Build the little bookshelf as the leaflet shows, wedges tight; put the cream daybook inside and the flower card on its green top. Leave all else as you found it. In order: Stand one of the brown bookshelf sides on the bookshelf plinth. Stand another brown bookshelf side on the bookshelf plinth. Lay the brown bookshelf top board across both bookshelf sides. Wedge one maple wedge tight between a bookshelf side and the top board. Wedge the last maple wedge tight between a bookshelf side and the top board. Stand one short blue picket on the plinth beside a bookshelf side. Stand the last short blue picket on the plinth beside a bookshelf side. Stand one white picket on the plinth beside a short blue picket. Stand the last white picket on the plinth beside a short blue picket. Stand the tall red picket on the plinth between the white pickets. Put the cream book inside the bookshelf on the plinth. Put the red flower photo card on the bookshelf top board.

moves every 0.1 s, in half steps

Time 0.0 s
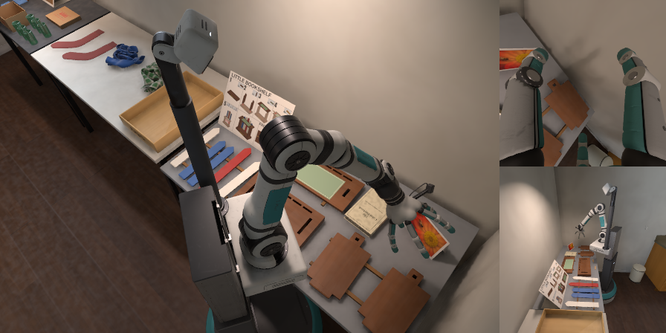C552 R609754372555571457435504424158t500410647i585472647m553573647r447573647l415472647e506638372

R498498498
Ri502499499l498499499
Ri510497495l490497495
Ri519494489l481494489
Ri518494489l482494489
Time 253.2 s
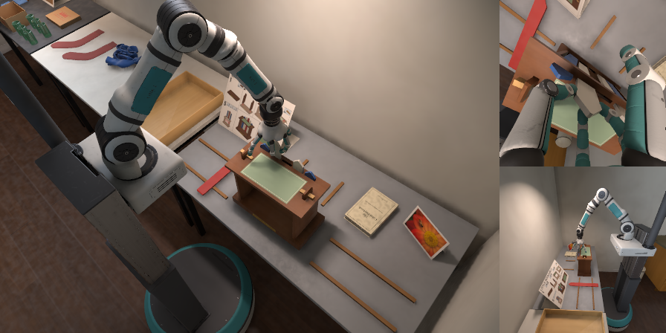C552 R500753467501600502549501413035t500472647i589471645m518526647r489515643l411471645e450605441

hold
hold
R498498498
R498498496502500498500
hold
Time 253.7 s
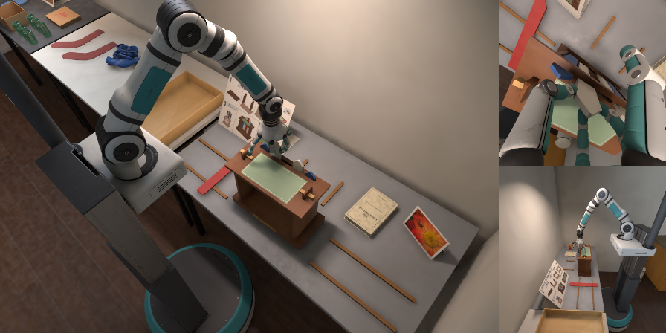C552 R500753467502600502549501413035t500472647i589471645m518526647r489515643l411471645e450605441

R498498498
hold
hold
hold
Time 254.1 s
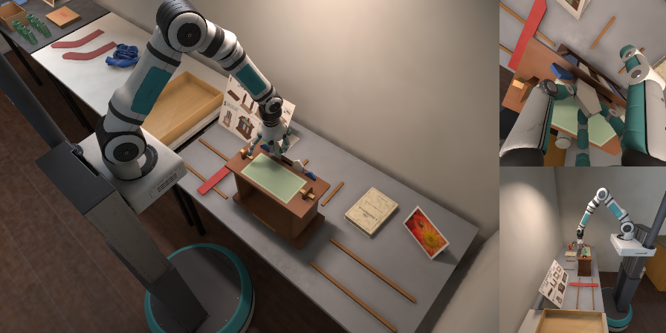C552 R500753467502600502549501413035t500472647i589471645m518526647r489515643l411471645e450605441

R500498498500500502500
hold
hold
hold
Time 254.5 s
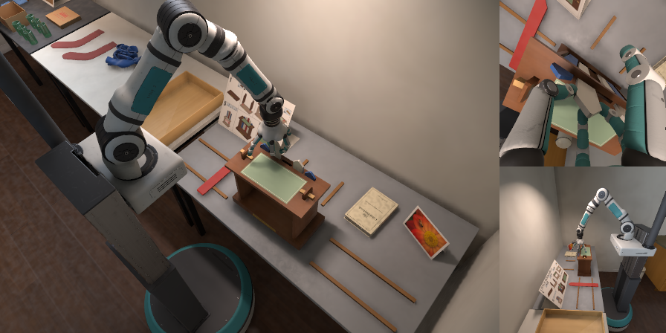C552 R500753467501600502549502413035t500472647i589471645m518526647r489515643l411471645e450605441

hold
hold
hold
R498500500
hold
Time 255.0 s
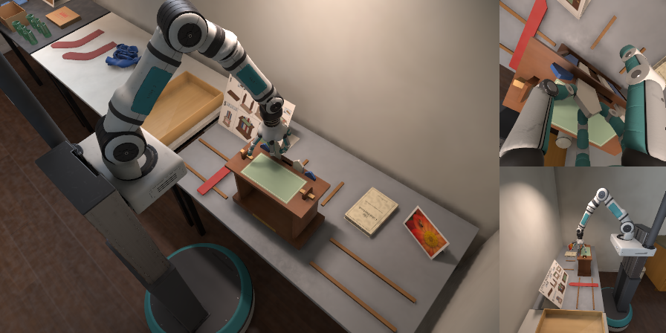C552 R500754467501600502549502413035t500472647i589471645m518526647r489515643l411471645e450605441

R498498498
hold
R498498498
R498502498500500498500
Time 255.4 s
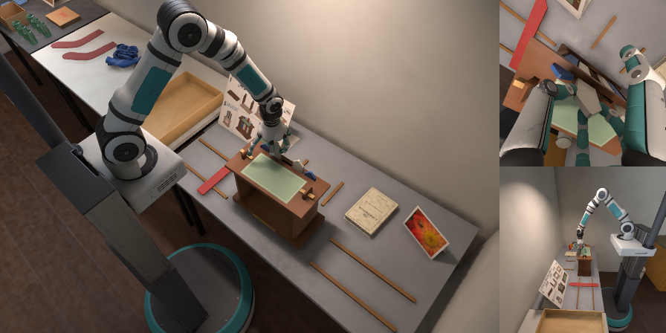C552 R500754467501600502549502413035t500472647i589471645m518526647r489515643l411471645e450605441

R498506498
R498508500
R498508500
R498508498
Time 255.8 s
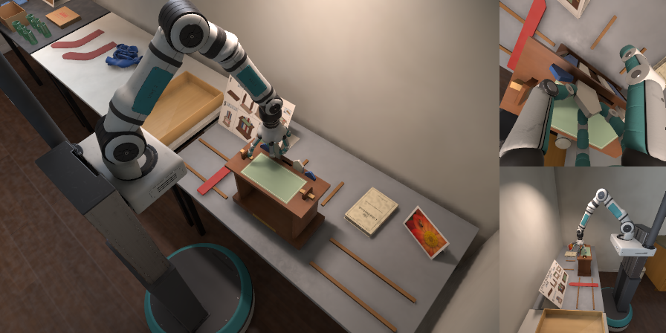C552 R500756467501600502549501413035t500472647i589471645m518526647r489515643l411471645e451606442

R498508498
R500508498
R500508498
R498508498
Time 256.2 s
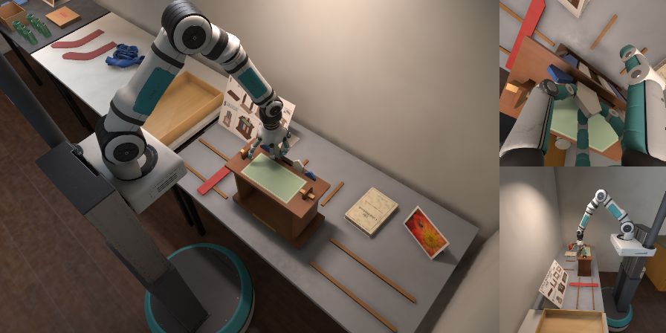C552 R500758467501600502549501413035t500472647i589471645m518526647r489515643l411471645e452608442

R498508498500500498500
R498508498
R498508498
R500508500
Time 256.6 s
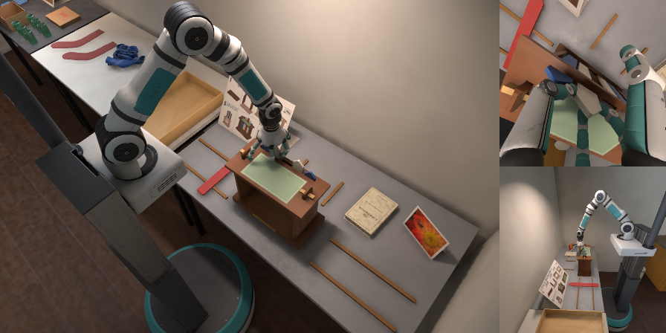C552 R500760467502600502549501413035t500472647i589471645m518526647r489515643l411471645e453609443

R500508498
R498504498
hold
Rm494486494
hold
Rt500509496m495489496
Rt500503499m498496499
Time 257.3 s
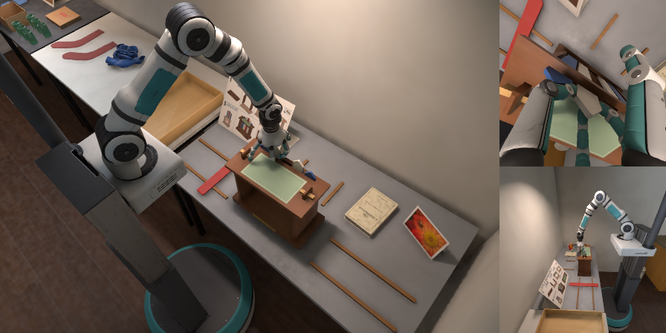C552 R500761467502600502549501413036t500472647i589471645m518527647r489515643l411471645e453610443

Rt500499500m500499500
Rm501500500r499501500
Rt500499500
Rt500499500m501500499r499502500
Rt500496500i502500499m502501499r497504501l498500499
Rt500491500i509497496m504504499r494509502l491497495
Rt500487500i515495491m507507500r491513503l484495491
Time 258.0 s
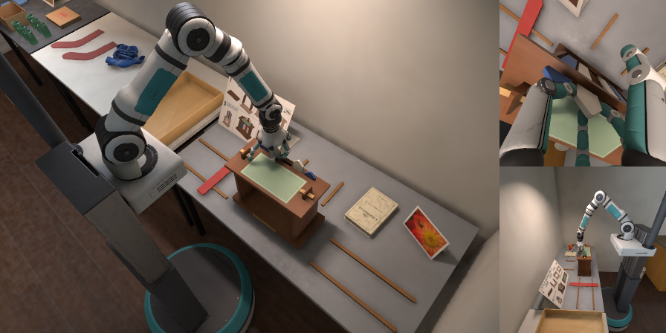C552 R500761467502600502549501413044t500469647i592470644m520529647r486519644l409470644e454610443

Rt500486500i513496492m505506500r491512503l484495490
Rt500487500i513496491m502502500r493509502l486495490
Ri509497493l491497493
Rt500490501i508498494m499498500l494498495
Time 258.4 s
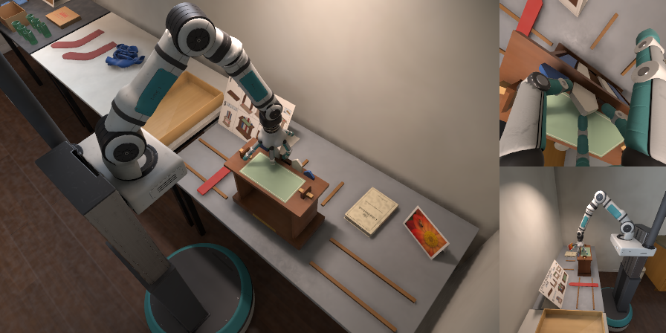C552 R500761467502600502549501413063t500461645i608465633m524534647r478531646l390464632e454610443

R498494500t500491502
R496488500
R496478502500498500500i501500499l499500499
R496468504500496500500t500495502
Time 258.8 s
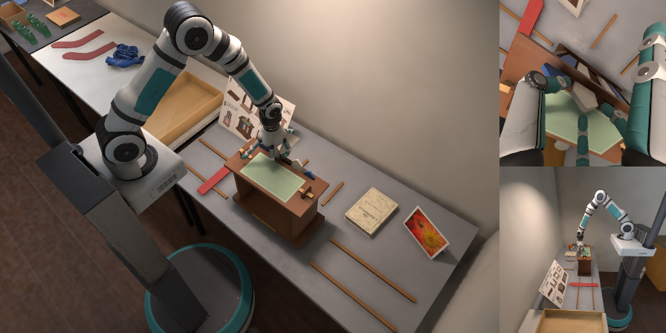C552 R500759467502600502549501413066t500455646i612464630m524532647r477532646l388464630e452608443

R496458508500490498500
R496454516500482494500t500500501i502499498l498499498
R495452526502472490500t500505500
R493454536504462488500t500507499l498499498
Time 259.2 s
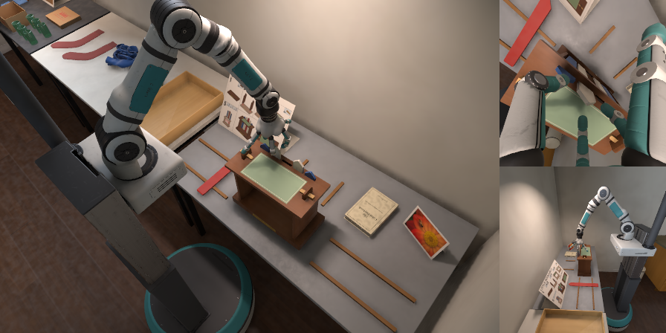C552 R499749471506600503561499421067t500454647i612464630m524532647r477532646l388464630e446602442

R493462548504450486500i501500499
R491472558502442484500
R489480564502438482500
R489484566502436482500t500501500
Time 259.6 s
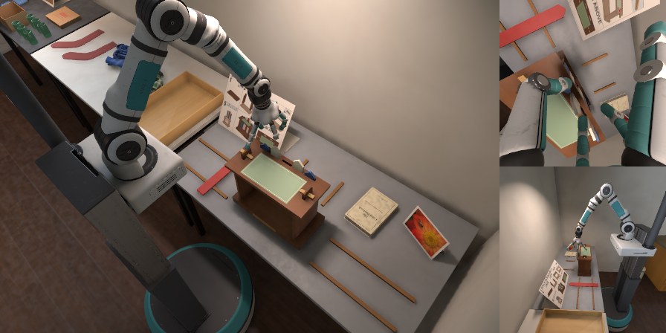C552 R498743484515598510588491453064t500459646i613464629m524532647r477532646l387463629e439598444

R489492564500436482500
R489500564498436480500
R487510564496434480500
R483518560496434482500
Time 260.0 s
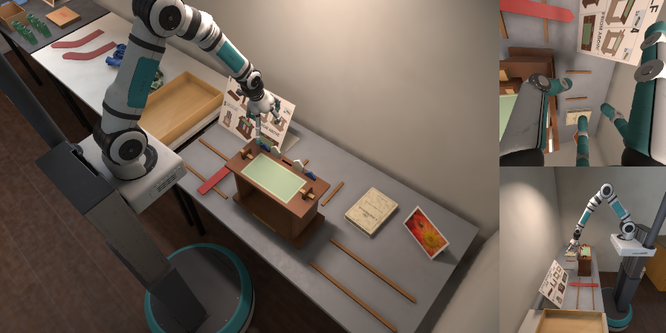C552 R496743499523596518597477501063t500460646i613464629m524532647r477532646l387463629e437599450

R479528554494436484500
R475534550492436484500
R471544543490436484500
R465552535488436486500
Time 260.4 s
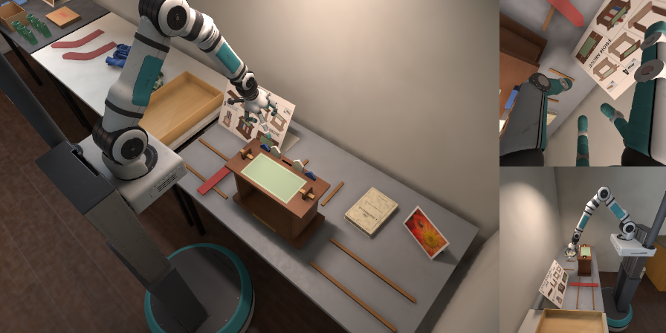C552 R490751511524594523581467548063t500460646i613464629m524532647r477532646l387463629e438605458

R459560527486436488500
R456566521486436490500
R450574511486436490500
R444580503484434492500
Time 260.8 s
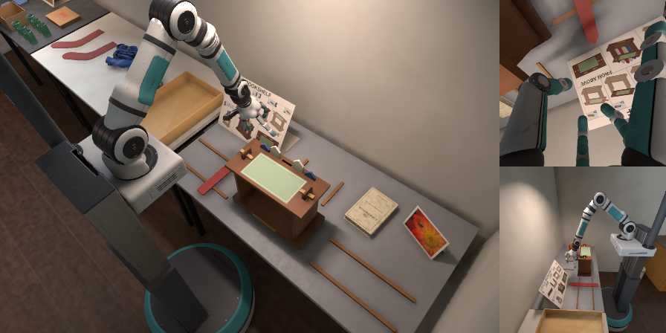C552 R481766516520595523545470584063t500460646i613464629m524532647r477532646l387463629e439614467

R438584495482436494500
R434588489482436496500
R432590483482438498500
R428590477482438500500
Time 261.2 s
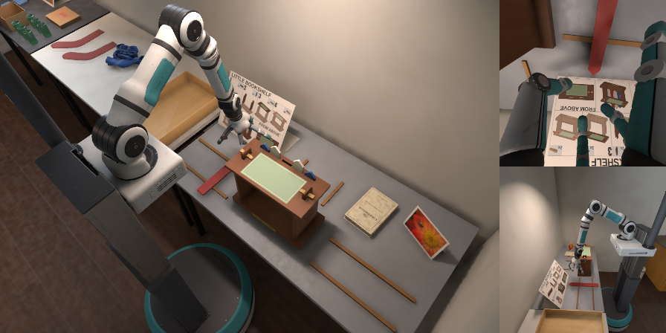C552 R467786515513597518498482598063t500460646i613464629m524532647r477532646l387463629e440628477

R425588472482440500500
R425588466482442502500
R427586467484444502500
R431584467486448504500
